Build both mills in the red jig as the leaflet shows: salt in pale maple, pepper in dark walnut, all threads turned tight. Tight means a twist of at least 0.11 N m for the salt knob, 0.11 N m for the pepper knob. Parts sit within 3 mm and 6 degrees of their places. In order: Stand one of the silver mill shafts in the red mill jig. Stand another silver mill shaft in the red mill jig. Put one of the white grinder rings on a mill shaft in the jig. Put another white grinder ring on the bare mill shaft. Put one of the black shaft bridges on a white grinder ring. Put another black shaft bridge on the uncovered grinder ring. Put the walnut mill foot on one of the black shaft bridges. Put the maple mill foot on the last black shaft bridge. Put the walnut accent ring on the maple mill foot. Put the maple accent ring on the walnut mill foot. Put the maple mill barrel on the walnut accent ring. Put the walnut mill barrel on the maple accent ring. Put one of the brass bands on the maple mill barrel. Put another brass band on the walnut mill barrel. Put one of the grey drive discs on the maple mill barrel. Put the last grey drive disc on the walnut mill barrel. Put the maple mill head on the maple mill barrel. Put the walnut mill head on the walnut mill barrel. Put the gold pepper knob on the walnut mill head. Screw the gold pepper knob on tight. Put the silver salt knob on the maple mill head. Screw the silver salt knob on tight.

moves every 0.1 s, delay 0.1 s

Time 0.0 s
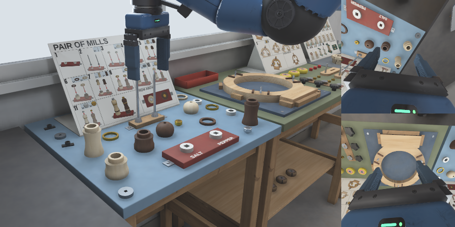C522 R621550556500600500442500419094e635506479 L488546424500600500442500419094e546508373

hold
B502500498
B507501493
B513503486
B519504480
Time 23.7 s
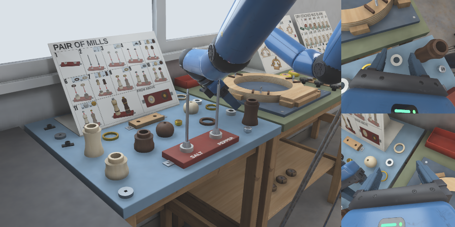C522 R544580550430571510514500599094e616554472 L557600514569571514520500402060e534533432

L500513500500500500460
L500507500500500500460
L500503500500500500460
L500500500500500500460
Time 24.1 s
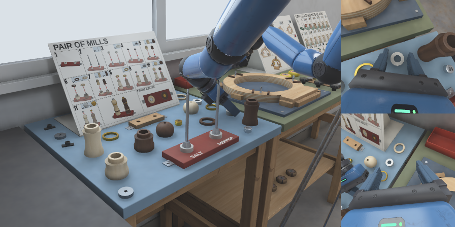C522 R544580550430571510514500599094e616554472 L557604514569571514520500402037e533530435

L500500500500500500463
hold
hold
hold
L499495500
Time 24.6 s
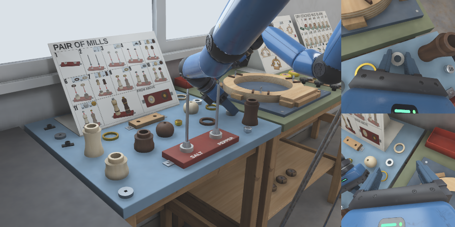C522 R544580550430571510514500599094e616554472 L557604514569571514520500402035e533530435

R499501499500500500466 L497490501500499501500
R493506496 L492486501500497502500
R486511493 L487481500500496502500
R478518489 L481476496499493502500
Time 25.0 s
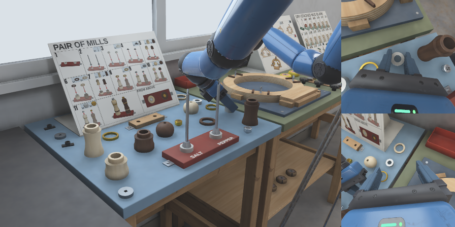C522 R542581549430571510514500599082e615554472 L555599515567572516523500403035e534535430

R473523487 L476473490499490502500
R473523486 L476472481499487501500
R474521487 L477472473499486501500
R479517489500501500500 L479473467500486501500
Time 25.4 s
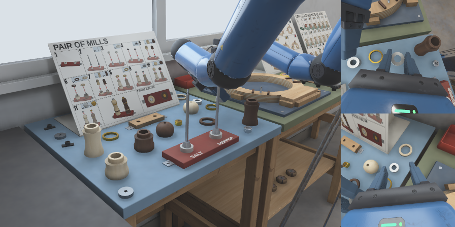C522 R530591544430571510514500599060e612554470 L544587509561574526539500408035e533546415

R485512492 L480474463500485500500
R492507496 L481475461499485500500
R497502499 L481476460499485500500
L481477460500486499500
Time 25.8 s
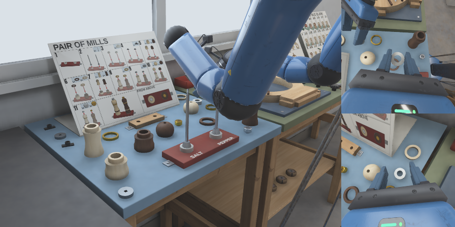C522 R524596541430571510515500599060e610554469 L535576493553575540559501419035e536555398

L481478460500486499500
L481478460501485499500
L480477459501485498500
L479478459501486498500
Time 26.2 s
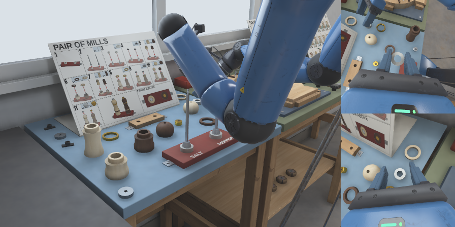C522 R524596542430571510515500599060e610554469 L526566475543574552576501435035e539559383

L479479459502486498500
L479482458502486498500
L480485458502486499500
L484489461501487500500
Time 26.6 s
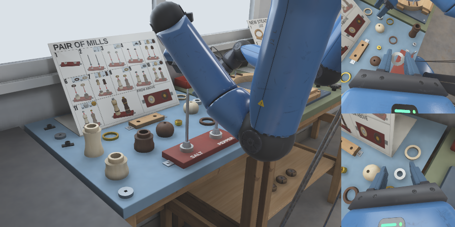C522 R524596542430571510515500599060e610554469 L517557457533571562588500453035e545561372

L488494466500489500500
L492498474500492499500
L495500481500495500500
L497501490499497500500
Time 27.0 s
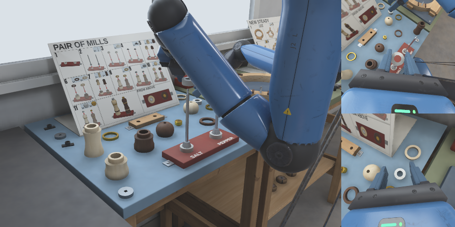C522 R525596542430571510515500599060e610554469 L512554443523570567594500467035e551561367

hold
L500500500500500500500
hold
hold
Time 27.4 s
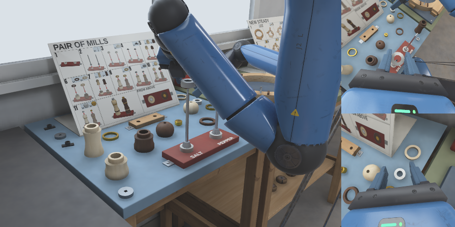C522 R524596542430571510515500599060e610554469 L512554442522571567595500469035e552561366

L500506500
L500514500
L500522500
L500529499
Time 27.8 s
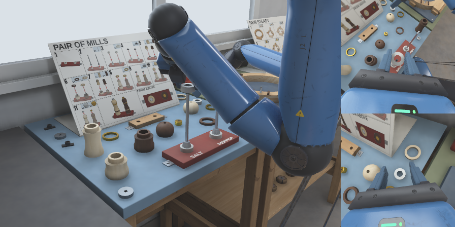C522 R524596542430571510515500599060e610554469 L512560442522571567595500468035e555561364

L500538499
L500547500
L500549500
L500546499
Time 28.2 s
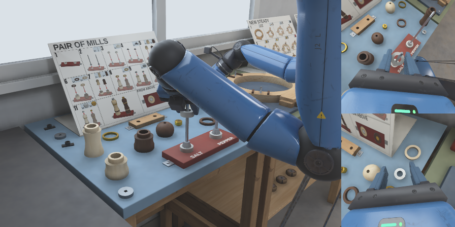C522 R524596542430571510515500599060e610554469 L512579442523571567595500468035e562560359

L500537499
L500527500
L500518500
L500513499
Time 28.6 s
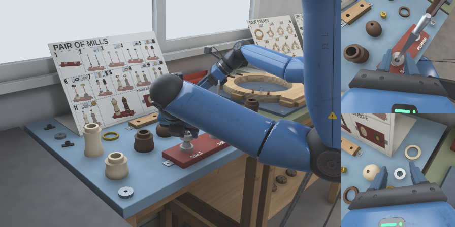C522 R524596542430571510515500599060e610554469 L512593442522571567595500468035e565559358

L500511499
L500509500
L500506500
hold
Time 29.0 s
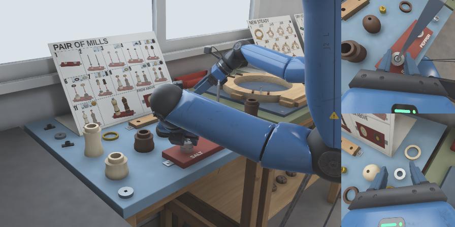C522 R524596542430571510515500599060e610554469 L512596442522571567595500468035e565559358

hold
L500501500500500500522
hold
hold
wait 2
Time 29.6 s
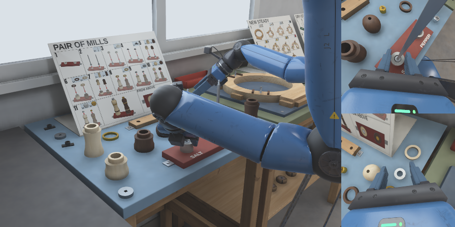C522 R524596542430571510515500599060e610554469 L512597442522570567595500469052e565559358

hold
hold
hold
R500509499 L499492494
R500518499 L497485488
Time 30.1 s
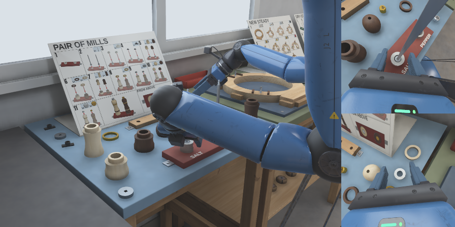C522 R524597542430571510515500599060e610554469 L511595441522571567595500468057e565559358

R500519500 L495481485
R500514500500500500460 L493479484
R500508500500500500460 L490481486500499500500
R500503500500500500460 L485485491500498500500
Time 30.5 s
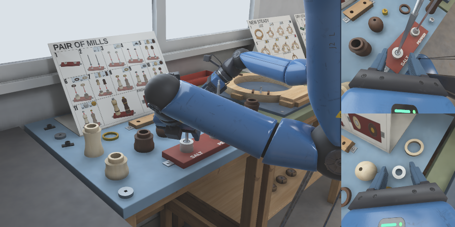C522 R524604541430571510515500599060e610554469 L508587434522570568595500469057e566559360

L478491498501497500500
L472495505502495499500
R500500500500500500460 L467496512503492499500
R500500500500500500464 L464494518505490499500
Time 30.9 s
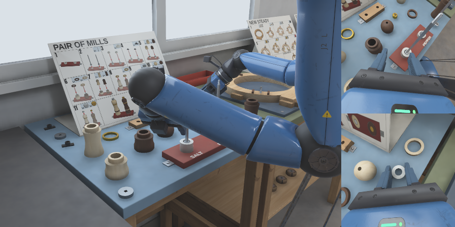C522 R524604541430571510515500599036e610554469 L496584436517568571597500477057e559560364

L465491525506489499500
L466489530506489500500
L468489530506489500500
L472492528505489500500
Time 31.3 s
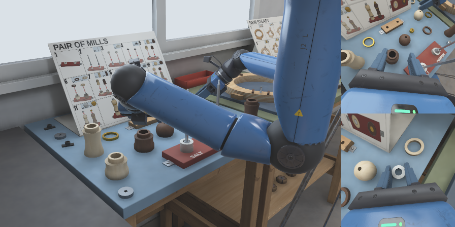C522 R524604541430571510515500599035e610554469 L482580448506561579600500493057e549561368

L478496522504491500500
L485498516504494500500
L493499508
L498500502
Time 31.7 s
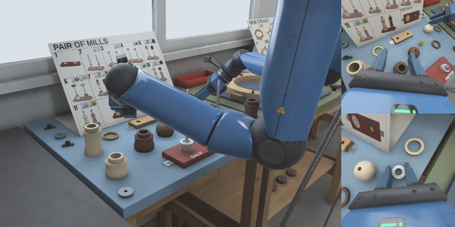C522 R524604542430571510515500599035e610554469 L474579455498557582600500502057e545561371

L500500500500499501500
hold
hold
R500495499
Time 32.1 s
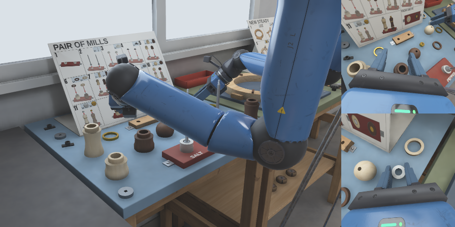C522 R524604542430571510515500599035e610554469 L474579455497557582600501503057e545561370

R501490497500499500500
R502484493500498500500
R504480488500497500500
R506477480500496500500
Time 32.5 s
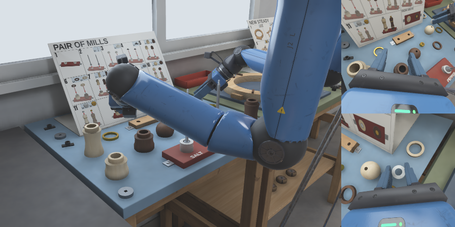C522 R525598538430571509512500599035e611555467 L474579455497557582600501503057e545561370

R507474473500494500500
R508473466500492500500
R507473461500492500500
R505473457499492500500
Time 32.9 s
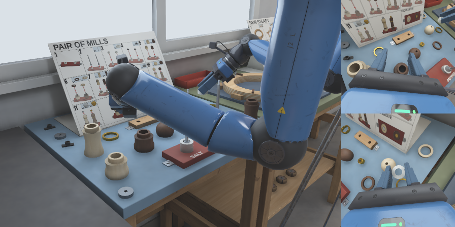C522 R529586524430571502502499600035e616558459 L474579455497557582600501503057e545561370

R504474457499492500500
R504476456500492500500
R503477456500491500500
R503476456499491500500
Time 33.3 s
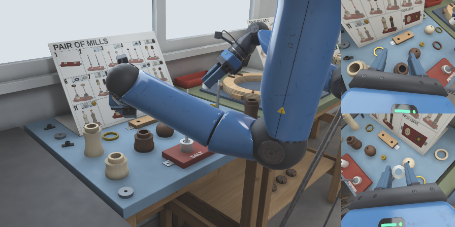C522 R530575505430571494491499600035e620560451 L474579455497557582600501503057e545561370

R503476456499492500500
R503476456499492500500
R503476455500492500500
R503476456500492500500
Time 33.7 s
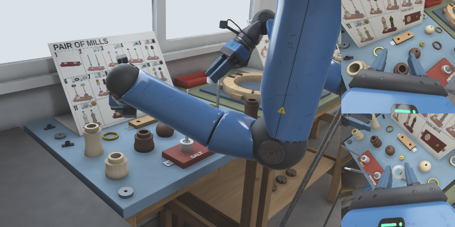C522 R532565486431571486479499598035e623561446 L474579455497557582600501503057e545561370

R502477456499492500500
R501480458499492500500
R500484462499493501500
R499489468499494501500
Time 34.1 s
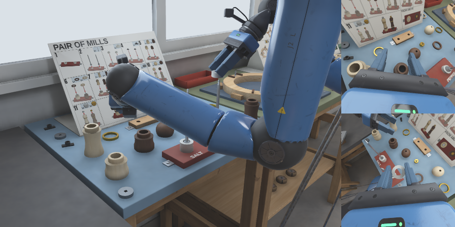C522 R532556468433571478469500595035e625561444 L474579455497557582600501503057e545561370

R498494473500495500500
R498497479500496500500
R498499486
R498500493
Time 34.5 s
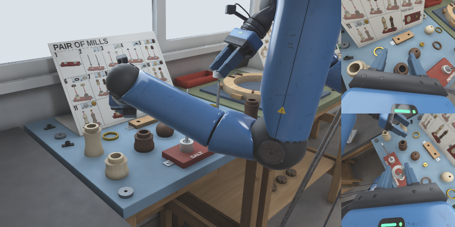C522 R531554459434571474464500593035e625561443 L474579455497557582600501503057e545561370

R499500498500499500500
hold
hold
R500507500
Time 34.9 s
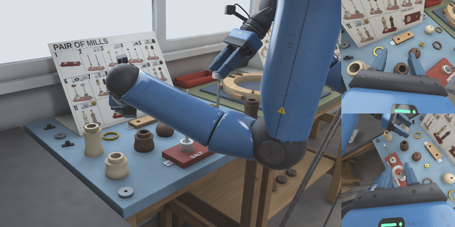C522 R531555458435571474463500593035e625561443 L474579455497557582600501503057e545561370

R501515500
R501524500
R501531500
R500540500
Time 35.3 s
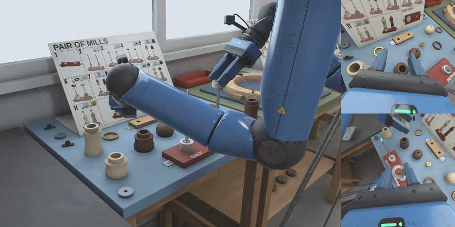C522 R531565458435571474463500593035e631561440 L474579455497557582600501503057e545561370

R500547500
R500548500
R501545500
R501535500
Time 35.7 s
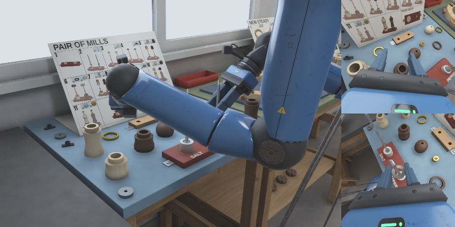C522 R531585458435571474463500593035e638560436 L474579455497557582600501503057e545561370

R501525500
R500517500
R500512500
R500510500
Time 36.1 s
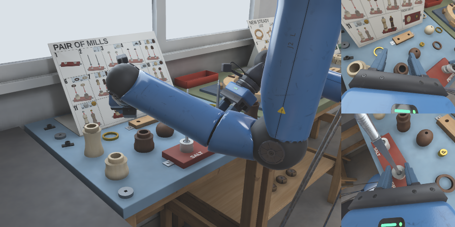C522 R531594458435571474463500593035e639560435 L474579455497557582600501503057e545561370

R500509500
R501506500
hold
hold
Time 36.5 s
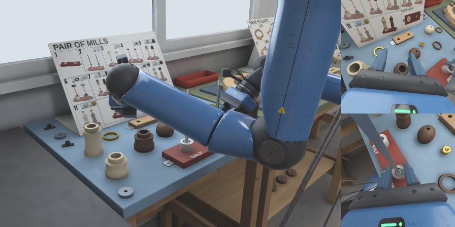C522 R531597458434571474463500593035e639560435 L474579455497557582600501503057e545561370

R500500500500500500500
R500500500500500500521
hold
hold
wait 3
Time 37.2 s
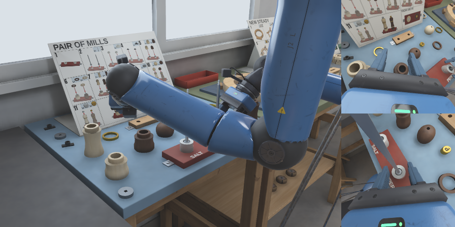C522 R531597458434571474463500593056e639560435 L474579455497557582600501503057e545561370

hold
hold
R506492502 L491496504500500500469
R513483505 L480492509
R518477508 L469489513
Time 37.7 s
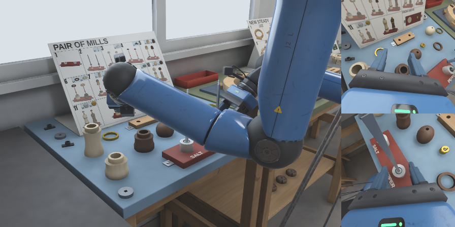C522 R534593459434571474463500593056e641560434 L470577457497557582600501503057e541560373

R519473511 L463487515
R513471516500503500500 L458484517
R505470523500505500500 L456483519500500500500
R497467527500507499500 L456482519
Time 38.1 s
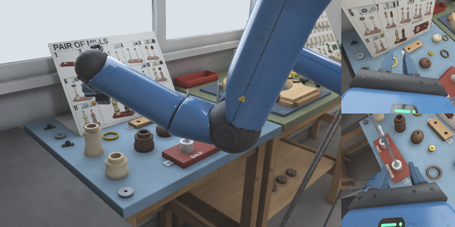C522 R540580466433571477467500594056e640560432 L453571465498557582600500503026e523556382

R489465529500509499500 L456483518
R482463526500509500500 L455483518
R478463523500509500500 L455482518
R476463519500510500500 L456481518
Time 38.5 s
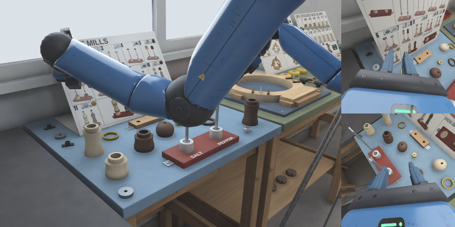C522 R533565478431571486480500598056e628561442 L433563474498557582600500502026e504546390

R474463516500510500500 L457480518
R473462515500509500500 L457478517
R474463515500509501500 L458477516
R477468513500508501500 L462480515
